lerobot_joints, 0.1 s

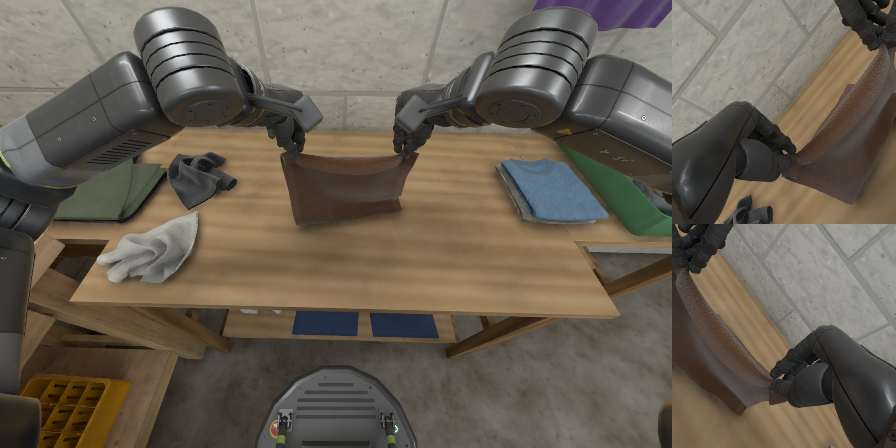R joints 98 46 -69 121 -119 81 -130, 509 -121 1000, 20 0 -98, 91 37 19, 0, tips 16 38 125, 23 52 126, 4 50 125, -13 47 122, -28 49 109. L joints 94 36 -64 119 56 -87 52, 510 74 1000, 20 0 -98, -91 38 -19, 0, tips 16 -40 125, 22 -54 127, 3 -50 125, -12 -47 122, -28 -49 109. Torso joints 198. Base. Head 0 46. Camera 143 0 1272, 59 0 -81, 0 -100 0
{"right_j1.pos": 98.2, "right_j2.pos": 46.2, "right_j3.pos": -69.4, "right_j4.pos": 120.9, "right_j5.pos": -119.4, "right_j6.pos": 80.8, "right_j7.pos": -129.8, "right_grip.pos": 0, "right_thumb_x.pos": 16.2, "right_thumb_y.pos": 38.1, "right_thumb_z.pos": 125.2, "right_index_x.pos": 23.5, "right_index_y.pos": 52.2, "right_index_z.pos": 126.3, "right_middle_x.pos": 4.3, "right_middle_y.pos": 49.9, "right_middle_z.pos": 125.5, "right_ring_x.pos": -12.6, "right_ring_y.pos": 46.8, "right_ring_z.pos": 122.0, "right_little_x.pos": -27.9, "right_little_y.pos": 48.7, "right_little_z.pos": 109.2, "left_j1.pos": 93.7, "left_j2.pos": 36.4, "left_j3.pos": -64.5, "left_j4.pos": 118.5, "left_j5.pos": 55.7, "left_j6.pos": -87.4, "left_j7.pos": 51.6, "left_grip.pos": 0, "left_thumb_x.pos": 15.7, "left_thumb_y.pos": -40.2, "left_thumb_z.pos": 124.9, "left_index_x.pos": 21.5, "left_index_y.pos": -53.9, "left_index_z.pos": 126.7, "left_middle_x.pos": 3.1, "left_middle_y.pos": -49.8, "left_middle_z.pos": 125.2, "left_ring_x.pos": -12.5, "left_ring_y.pos": -47.0, "left_ring_z.pos": 121.8, "left_little_x.pos": -28.0, "left_little_y.pos": -48.9, "left_little_z.pos": 109.4, "t1.pos": 198.0, "forward.pos": 0.0, "left.pos": 0.0, "turn_left.pos": 0.0, "pan.pos": 0.0, "tilt.pos": 45.8}

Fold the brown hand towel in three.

{"right_j1.pos": 96.8, "right_j2.pos": 46.9, "right_j3.pos": -69.7, "right_j4.pos": 123.2, "right_j5.pos": -116.7, "right_j6.pos": 82.3, "right_j7.pos": -127.7, "right_grip.pos": 0, "right_thumb_x.pos": 19.0, "right_thumb_y.pos": 70.2, "right_thumb_z.pos": 110.3, "right_index_x.pos": 19.3, "right_index_y.pos": 33.7, "right_index_z.pos": 117.8, "right_middle_x.pos": 4.9, "right_middle_y.pos": 41.0, "right_middle_z.pos": 120.7, "right_ring_x.pos": -12.6, "right_ring_y.pos": 47.2, "right_ring_z.pos": 121.6, "right_little_x.pos": -27.7, "right_little_y.pos": 49.4, "right_little_z.pos": 109.2, "left_j1.pos": 92.0, "left_j2.pos": 36.8, "left_j3.pos": -64.6, "left_j4.pos": 120.8, "left_j5.pos": 58.3, "left_j6.pos": -89.5, "left_j7.pos": 53.8, "left_grip.pos": 0, "left_thumb_x.pos": 18.3, "left_thumb_y.pos": -69.7, "left_thumb_z.pos": 110.3, "left_index_x.pos": 19.4, "left_index_y.pos": -33.0, "left_index_z.pos": 117.6, "left_middle_x.pos": 4.9, "left_middle_y.pos": -42.9, "left_middle_z.pos": 120.9, "left_ring_x.pos": -12.5, "left_ring_y.pos": -47.2, "left_ring_z.pos": 121.8, "left_little_x.pos": -27.9, "left_little_y.pos": -48.9, "left_little_z.pos": 109.4, "t1.pos": 198.1, "forward.pos": 0.0, "left.pos": 0.0, "turn_left.pos": 0.0, "pan.pos": -0.1, "tilt.pos": 45.7}
